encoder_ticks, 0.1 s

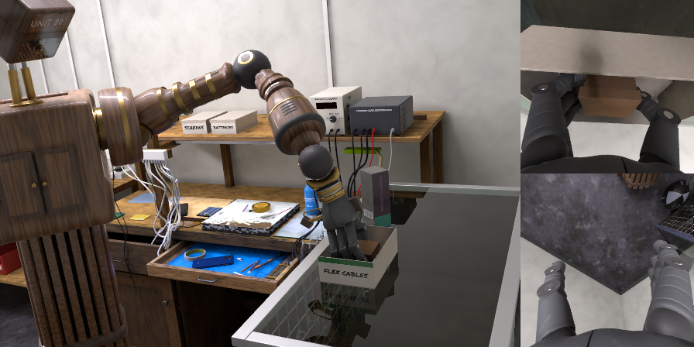R joints -2 147 115 -36 67 104, 434 -370 279, 0 0 -100, 0 100 0, 126, tips 0 -75 145, 23 74 147, 0 74 147, -23 74 147. L joints -37 117 88 -86 40 149, 540 659 30, 27 27 -92, -70 71 0, 59, tips 0 42 145, 23 -36 147, 0 -35 146, -23 -35 146. Torso joints 831. Camera 1557 166 561, -93 26 -27, 30 95 -11
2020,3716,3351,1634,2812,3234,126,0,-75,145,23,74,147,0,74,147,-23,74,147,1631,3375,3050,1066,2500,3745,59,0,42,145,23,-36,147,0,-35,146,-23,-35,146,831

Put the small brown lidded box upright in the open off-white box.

2020,3716,3351,1634,2812,3234,126,0,-75,145,23,74,147,0,74,147,-23,74,147,1636,3371,3052,1062,2504,3745,45,0,33,143,23,-32,146,0,-30,146,-23,-30,146,831
